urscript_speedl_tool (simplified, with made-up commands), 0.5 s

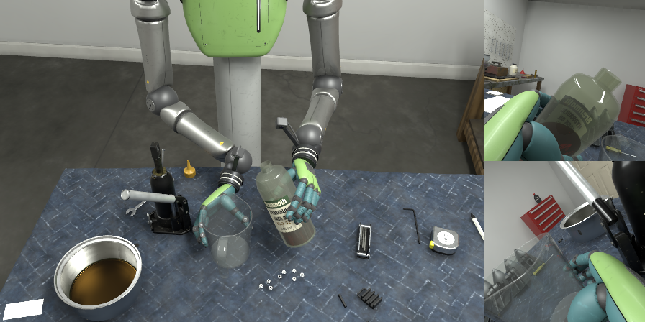R -69 948 737, 30 32 -90, -95 -1 -32, 96, tips 15 -19 120, 21 96 126, 4 94 126, -13 91 122, -28 89 109. L 66 843 730, -62 46 -64, -45 46 77, 71, tips 16 -8 124, 20 -100 126, 4 -88 125, -13 -92 122, -28 -94 108. Camera 1006, -2 69 73, 100 2 0

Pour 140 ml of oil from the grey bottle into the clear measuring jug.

right: speedl(in_tool([0.000, 0.000, 0.000, 0.00, 0.00, 0.00]), a=5)
right: rq_move(31)
right: set_thumb([0.000, 0.000, 0.000])
right: set_index([0.000, 0.000, 0.000])
right: set_middle([0.000, 0.000, 0.000])
right: set_ring([0.000, 0.000, 0.000])
right: set_little([0.000, 0.000, 0.000])
left: speedl(in_tool([0.050, -0.074, 0.084, -0.04, -0.14, 0.66]), a=5)
left: rq_move(106)
left: set_thumb([0.000, 0.000, 0.000])
left: set_index([0.000, 0.000, 0.000])
left: set_middle([0.000, 0.000, 0.000])
left: set_ring([0.000, 0.000, 0.000])
left: set_little([0.000, 0.000, 0.000])
